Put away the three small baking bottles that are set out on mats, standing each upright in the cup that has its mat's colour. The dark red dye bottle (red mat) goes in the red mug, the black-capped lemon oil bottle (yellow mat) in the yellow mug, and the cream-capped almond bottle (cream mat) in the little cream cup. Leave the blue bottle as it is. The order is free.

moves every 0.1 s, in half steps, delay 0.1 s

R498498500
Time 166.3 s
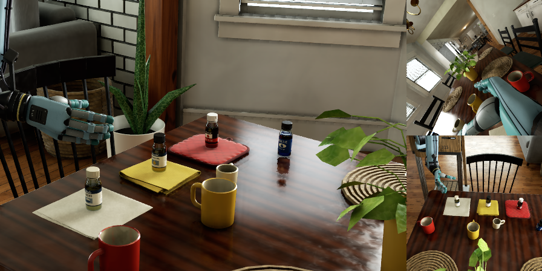C521 R443617580581521556556504417096t515488623i521606624m504606625r487607622l472604602e384515591

Rm500498500
Ri498500500m500481499r500489501l500498501
Ri496500500m500456485r500458494l502476507
Ri495500500m502445462r502437467l506446496
Rm502459456r503450448l507439468
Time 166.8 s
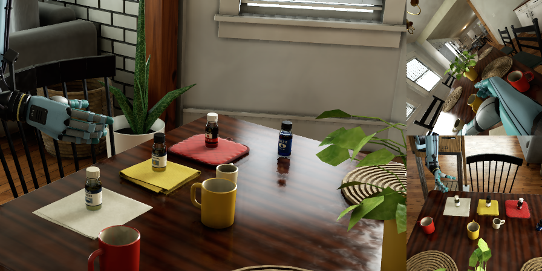C521 R443617580581521556556505417086t515488623i518605624m504572617r487577620l473589608e384515591

Ri498500500m502483469l505462455
Rl501489465
Rm500499494l500500486
Ri499500500m500500496r500500495l500501494
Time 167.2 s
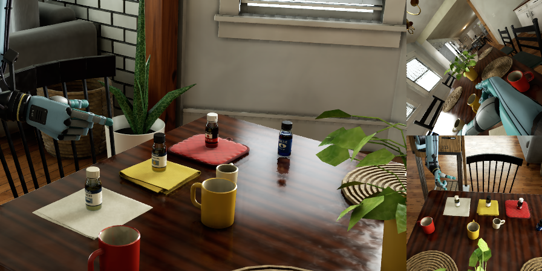C521 R443617580581521556556505417072t515488623i516605624m506544578r490540571l478538564e384515591

R502500508499500502500t500503501i500496501
R505504521497502505500t500507501i500493501
R513510544492504510500t500510501i500491501
R523518569489506515500t500511500i500490500
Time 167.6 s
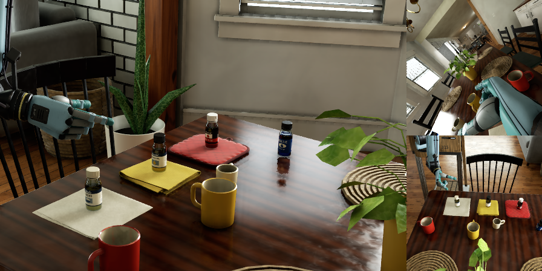C521 R443618582580523555555505417064t515493624i515599625m506544575r490540566l478539560e384515592

R530524587486506520500t500510500i500490500
R535528601483508525500t500510500i500490500e474488587
R536530606482508527500t500511500e469490594
R537532610482508527500t500506500i500494500
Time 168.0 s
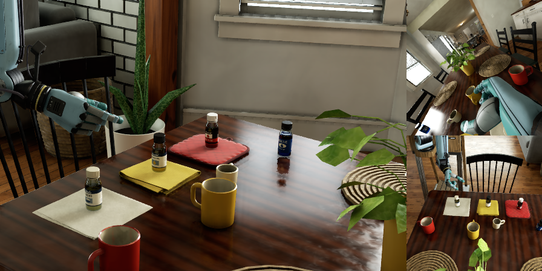C521 R449623597579538549551504414044t515506624i515586625m506544575r490540566l478539560e381513603

R537532608482508527500t500505500i500495500
R537532610482510527500i500496500m500500499l500500499
R536530606483510525500t501513499i501487499m500500497r500501498l500501498
R535528601483508525500t500501500i500499500m500499500r500501500l501500500
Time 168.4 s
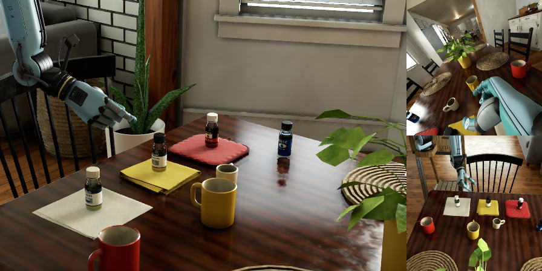C521 R456630617573555540546502411035t515512624i515580625m506544574r490540566l478539560e376513619

R528524582486506520500t500506500i500495500m500499500r500500499l501500500e481522575
R520516563491504515500t499495500i499506500m500500501r500500501
R511510538494504510500
R504502517497502505500i500504500
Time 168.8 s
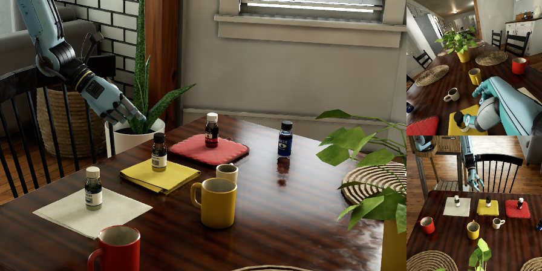C521 R461635631568566533543500410029t515516624i515578625m506543574r490540566l479539559e372517633

hold
hold
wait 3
R497496497
hold
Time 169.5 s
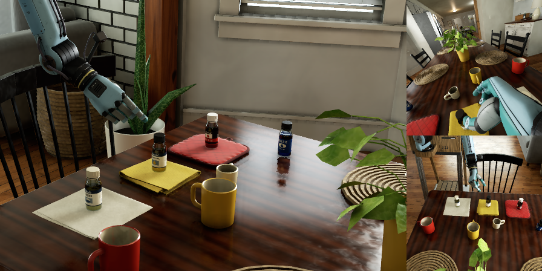C521 R461635632567567532543500409033t515513624i515580625m506544574r490540566l479539559e372518635

R497496497
hold
hold
R500500500t500501500
R503508503t500504500i499496500
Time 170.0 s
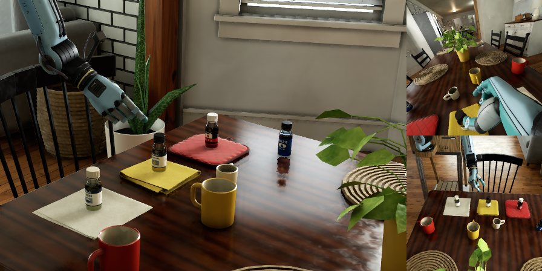C521 R461635632567567531542500409033t515513624i515580625m506544574r490540566l479539559e372517635

R508520508t500503500i500498500
R514538517t501508500i501492500m500500499r500500498l500500499
R520552522t500502500i500498500m500500501r499500500l500500501
R529554524t500503500i500496500m500500501l500500501
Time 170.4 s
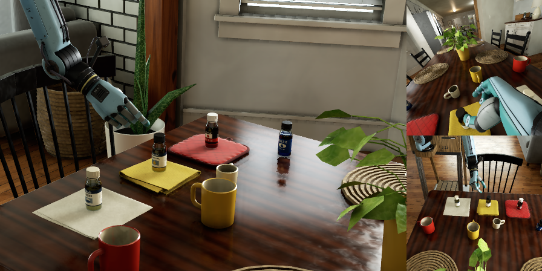C521 R463640633567567531542500409025t515519624i516575625m506544573r490540565l479539559e374520636

R532550521t500499500i500501500r500500501
R533540519i500501500
R531534517t500500501i500499500
R526526512t500504500i500496500
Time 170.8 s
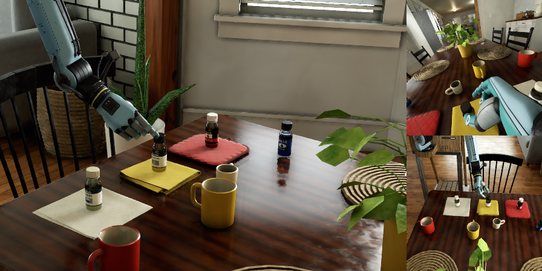C521 R469649637567567531542500409025t515519624i515575625m506543575r490540566l479539560e380530639

R519520510t500505500
R512510505t500505500i500496500
Rt500504500i500496500
Rt500504500
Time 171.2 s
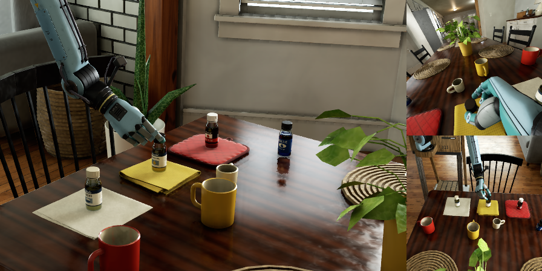C521 R473652639567567531542500409018t515524624i516571625m506543575r490540566l479539560e383535641

Rt499504500i499496500
Rt499504500i499496500
Rt500501500i500499500
Rt501507498i501493498m500500499r500500499l500500499
Rt502514496i502487496m500500497r500500497l500500497
Rt502517495i502484495l501500497
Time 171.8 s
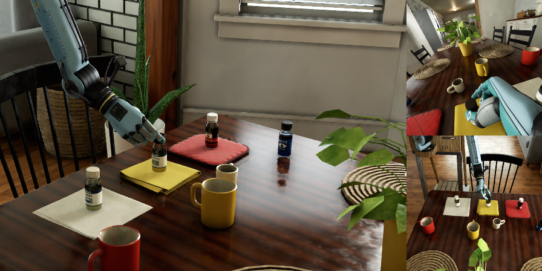C521 R473652639567567531542500409013t515527624i515567625m506544574r490540566l479539559e383535641

Rm500500497r500500497
Rt501517495i502484495m500500497r500500497l501501497
R498498500m500500497
R499496502m500500497r500500497l500500498
Rm500500497r500500497l500500498
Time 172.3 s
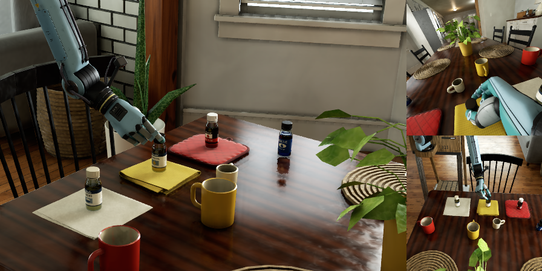C521 R473652639567567531542500409012t515528624i515567625m506544569r490540561l479540555e383535641

hold
Rm500500497r500501497l500501498
hold
Rm500500497l500501498
R498490499m500501498r499501499
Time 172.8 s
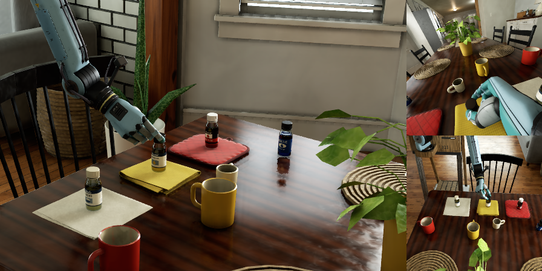C521 R473652639567567531542500409012t515528624i515567625m506544565r490541557l479541552e383535641

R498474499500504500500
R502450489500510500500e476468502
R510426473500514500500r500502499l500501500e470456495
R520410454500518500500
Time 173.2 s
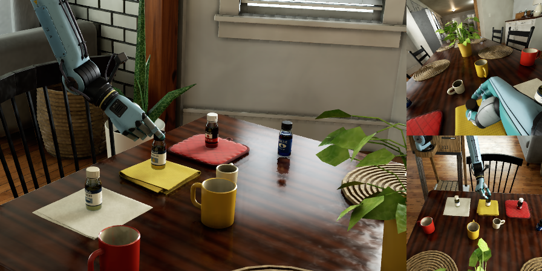C521 R473649639568567530540500408013t514528624i515567625m506545563r490541556l478541551e381533641

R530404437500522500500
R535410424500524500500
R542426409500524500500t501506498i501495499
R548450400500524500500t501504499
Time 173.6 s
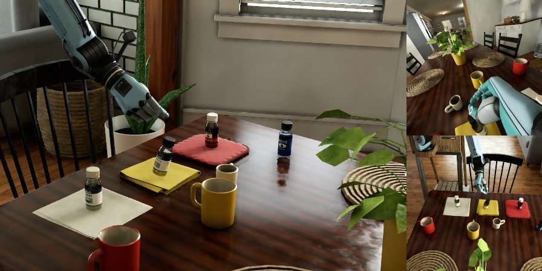C521 R478633628571567521529500404000t516542620i517554621m506545563r490543556l478542551e376523637

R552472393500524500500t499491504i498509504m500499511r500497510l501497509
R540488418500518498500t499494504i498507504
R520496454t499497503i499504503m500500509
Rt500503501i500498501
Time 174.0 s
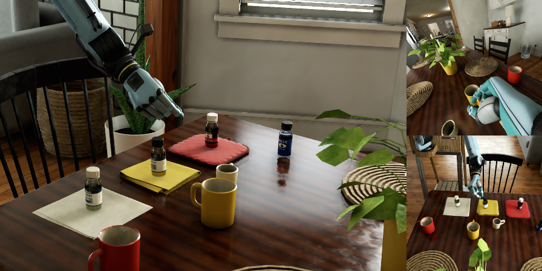C521 R487626610573567511515500401000t515536623i516560625m506543571r490540563l479539558e380523629

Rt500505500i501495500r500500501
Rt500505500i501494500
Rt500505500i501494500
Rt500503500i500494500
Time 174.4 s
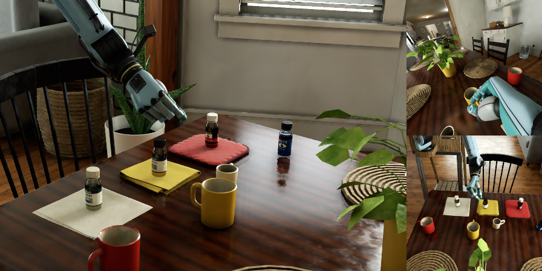C521 R488626609574567510514500401000t515540624i516556626m506544574r490540566l479539560e381523629

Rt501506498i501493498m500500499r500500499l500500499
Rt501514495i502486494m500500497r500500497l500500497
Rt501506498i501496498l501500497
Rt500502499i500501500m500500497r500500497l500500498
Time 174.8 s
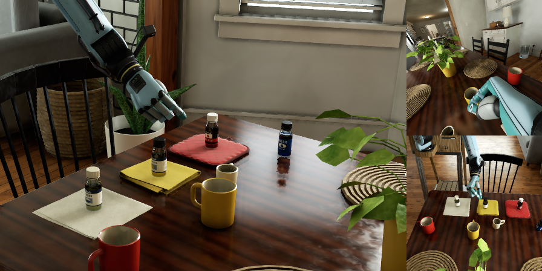C521 R488626609574567510514500401000t515541625i517551625m506544573r490540565l479539559e381523629

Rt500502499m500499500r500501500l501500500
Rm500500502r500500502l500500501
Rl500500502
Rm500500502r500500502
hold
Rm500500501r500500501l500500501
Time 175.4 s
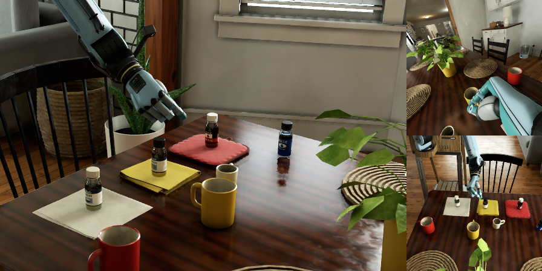C521 R488626609574567510514500401000t514539625i517550625m506543573r490540565l479539559e381523629

hold
hold
Rt500503499
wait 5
R487502507500498500500t500502499i500503501
R476510518500496500500t500491500i499514502
R457522533500494502500t500479500i498525502
R440532548500492502500t500474499i498526500
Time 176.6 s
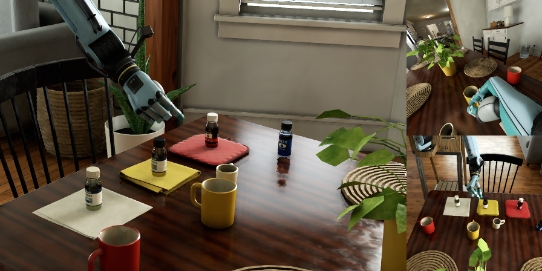C521 R485628611573567511515500401000t514535625i517557627m506544574r490540566l478539560e380523629

R425540557500490502500t500482499i499520498
R419544563499488502500i500510498
R420542561499488502500i500504499
R425540557499488502500e480506538
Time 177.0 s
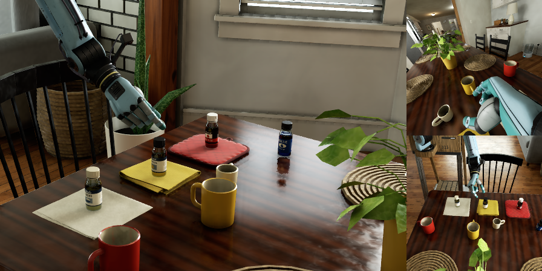C521 R471636622571568516522500403034t514513624i515581626m506544574r490540566l478539560e376523636

R441530545500490502500
R459522533t501501501i500499500
R477512516
R489504507500498500500
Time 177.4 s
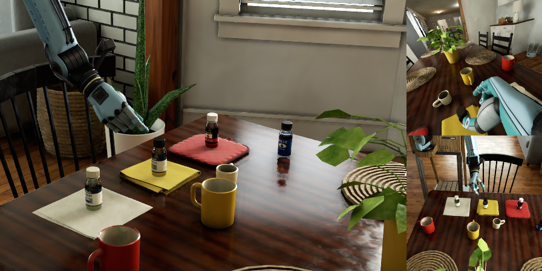C521 R463641629570569519526500404034t515513624i515581626m506544574r490540566l478539560e374523640

hold
hold
hold
R504506501t500501500i500498500
R513518503t500504500i500495500
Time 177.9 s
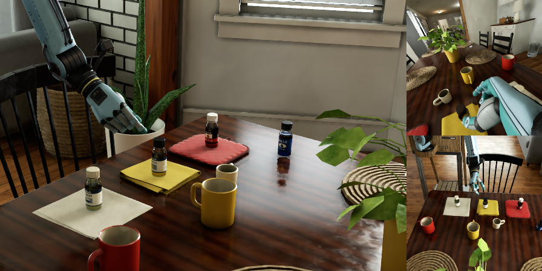C521 R462641629570569520527500404033t515514625i515580626m506544574r490540566l478539560e374523640

R529532507
R537540509t500502499i500498499
R538540511t500508499i500493499m500500499r500500499l501500499
R531534511t500502500i500498500m500500501r500500501l501500500
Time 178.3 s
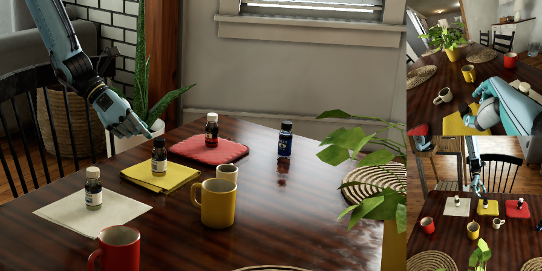C521 R467646630570569520527500404028t515517625i515576625m506544574r490540566l478539560e378529641

R525526508t500504500i500496500m500500501
R519520503t500503500i500496500m500500501r500500501
R513510501t500504500
Rt500504500i500496500
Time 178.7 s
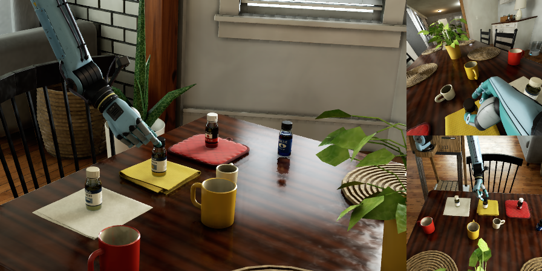C521 R472652632570569520527500404020t515522624i515571625m506544574r490540566l479539560e382535643

Rt500504500i500496500
Rt500504500i500496500
Rt499500500i500496500
Rt500505499i500495499m500500499r500500499
R498498500t501512497i502489497m500500497r500500497l500500498
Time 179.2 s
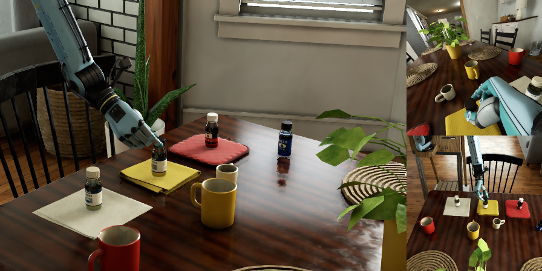C521 R473653632570569520527500404015t515525625i515567626m506544574r490540566l479539560e382536643

Rt501518495i502485495
Rm500500497r500500497l500500497
R498496500t501518495i502484495m500500497r500500497
R498482499500502500500m500500497r500500497l501500498
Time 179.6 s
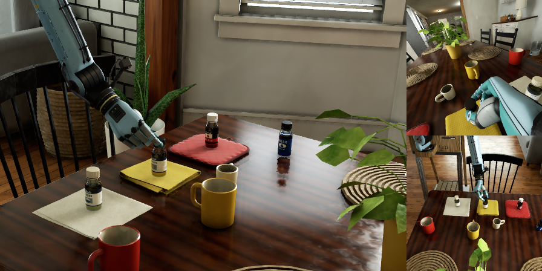C521 R473653632570569520527500404012t515527624i515565625m507544571r490540563l479539557e382536643

R499466496500504500500m500500497r500500497l501501498
R506442484500508500500
R514424472500510500500t502517495m500500497r500500497l500500498e478454479
R524408455500512500500e478446468
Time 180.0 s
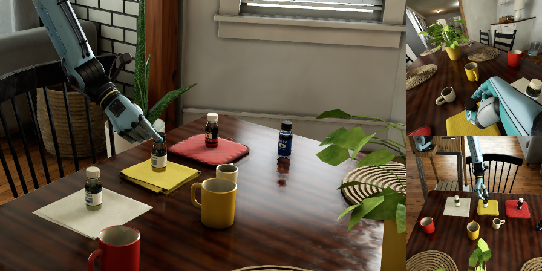C521 R473648631570569518525500403012t515527624i515565625m507544568r490540560l479540555e381533641

R529404443500514500500m500500497r500501497l500500498
R538414427500516500500
R544430417500516500500m500501498
R549454406500514500500m500501498r499501499l500501499
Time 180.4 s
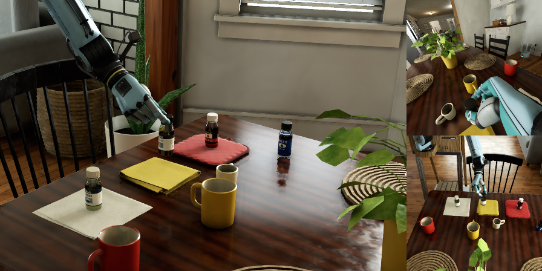C521 R479632622571569512517500401012t515527624i515565625m507544565r491541557l479540552e378524635

R554474400500514500500
R555488396500514498500
R555496396500514498500t503517495r500502499l500501499e539526459
R551498399500514498500e538528462
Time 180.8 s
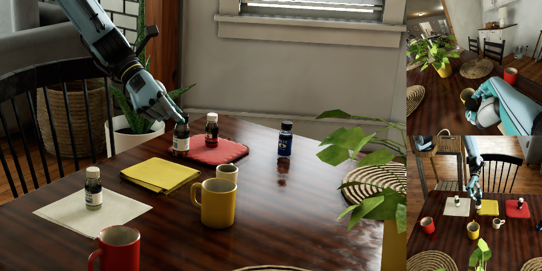C521 R488627604572569506508500400013t515527624i515565625m507545563r490541556l478541552e383523625

R548498408500512500500e536526460
R538496427500510500500
R525496449
R512496474500504500500
